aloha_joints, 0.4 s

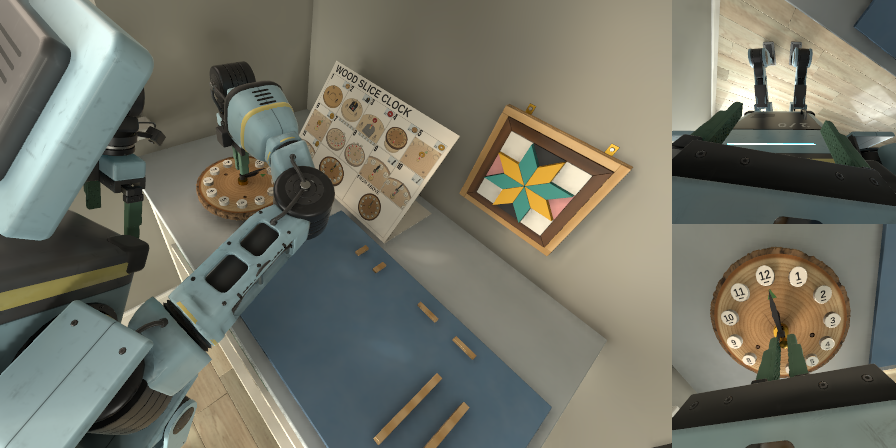R joints 137 16 -82 77 -84 102 -91, 586 -68 104, 0 0 -100, -46 -89 0, 12. L joints 141 6 -69 107 -48 100 -82, 284 -25 176, -38 1 -93, -22 -97 8, 110. Torso joints 230. Base. Camera 62 -487 624, 66 20 -73, 41 -91 12
[2.455, 0.108, -1.211, 1.871, -0.846, 1.743, -1.431, 1.00, 2.387, 0.286, -1.428, 1.337, -1.459, 1.788, -1.590, 0.11, 0.230, 0.000, 0.000, 0.000]

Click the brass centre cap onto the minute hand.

[2.455, 0.108, -1.211, 1.872, -0.846, 1.742, -1.431, 1.00, 2.384, 0.274, -1.429, 1.327, -1.464, 1.783, -1.592, 0.00, 0.230, 0.000, 0.000, 0.000]
